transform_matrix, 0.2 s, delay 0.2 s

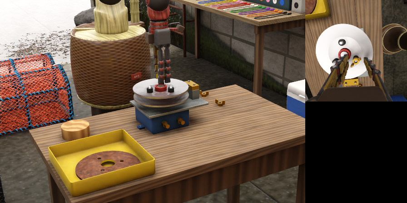R 613 -204 172, 0 0 -100, -94 34 0, 51. Base. Camera 1846 -1271 727, -71 59 -37, 65 76 -4
matrix: -0.342 -0.940 0.004 0.613 -0.940 0.342 -0.002 -0.204 0.001 -0.004 -1.000 0.172; gripper: 0.051
base: 0.000 0.000 0.000

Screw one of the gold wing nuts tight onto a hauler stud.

matrix: 0.542 -0.841 0.002 0.613 -0.841 -0.542 0.000 -0.204 0.001 -0.002 -1.000 0.172
